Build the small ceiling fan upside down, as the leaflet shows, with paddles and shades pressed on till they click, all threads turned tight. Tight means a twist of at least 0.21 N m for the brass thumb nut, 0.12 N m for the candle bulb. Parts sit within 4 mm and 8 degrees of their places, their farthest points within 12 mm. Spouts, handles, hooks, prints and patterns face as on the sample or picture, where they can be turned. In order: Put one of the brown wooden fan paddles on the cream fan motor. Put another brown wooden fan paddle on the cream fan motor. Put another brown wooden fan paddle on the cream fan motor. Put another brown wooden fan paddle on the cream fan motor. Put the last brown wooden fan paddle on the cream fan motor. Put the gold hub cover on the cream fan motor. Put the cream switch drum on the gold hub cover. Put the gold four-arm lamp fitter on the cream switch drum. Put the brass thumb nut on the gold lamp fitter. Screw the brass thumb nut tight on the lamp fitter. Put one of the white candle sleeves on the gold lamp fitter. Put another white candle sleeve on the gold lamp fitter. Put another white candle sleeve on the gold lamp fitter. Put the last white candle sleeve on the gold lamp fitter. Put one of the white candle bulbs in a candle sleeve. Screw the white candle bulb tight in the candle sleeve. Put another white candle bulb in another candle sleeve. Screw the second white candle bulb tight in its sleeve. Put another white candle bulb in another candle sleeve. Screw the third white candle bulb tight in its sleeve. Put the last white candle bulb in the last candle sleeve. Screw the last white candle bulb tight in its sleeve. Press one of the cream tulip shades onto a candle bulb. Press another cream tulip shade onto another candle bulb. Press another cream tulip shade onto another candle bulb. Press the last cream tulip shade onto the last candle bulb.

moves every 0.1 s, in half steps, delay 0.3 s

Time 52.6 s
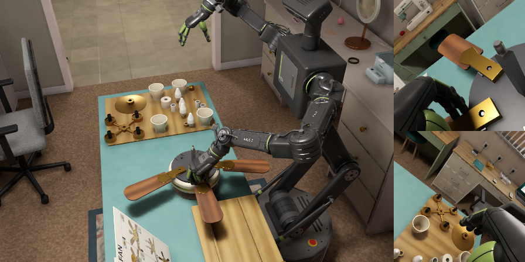C539 R492696650499600500402499478096t515488623i521606624m504606625r487607622l472604602e537686717 L494775517498600499596502528023t514474624i525436625m506435626r490460559l480462554e573703479

L498504498t501488497i499506498m500506498l500500501
L498502498t500501500i500499500m500499500l500499500
L498498500t500503500i500497500m501497500l500499500
L502484502t500504500i500495500m500495500
L507472509500502500500t500512500i500486500m500486499r500500502l500500502e519480492
L519482526502504498500t501509500i499488500m500489499e517480494
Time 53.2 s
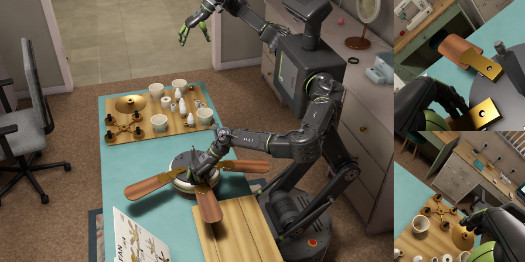C539 R492697650499600500402499478096t515488623i521606624m504606625r487607622l472604602e537686717 L494775517499600498596502528028t514477624i525434626m506433626r490460559l479461554e573703479

L530498538502506496500t501505500i499493500r500499504
L525510531m501499500r500500504l500500502
L510516515502502498500t500499500r500500504
L503522506m500501500l501500502
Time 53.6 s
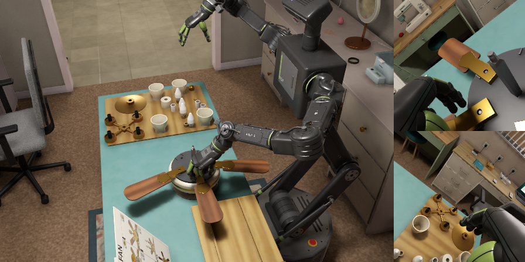C539 R492697650499600500402499478096t515488623i521606624m504606625r487607622l472604602e537686717 L497771521499600499597501526050t515486624i525421626m506421625r490460561l479461556e574700478

L498522500l501500502
L498526500
L500532498
L502536498i500499500
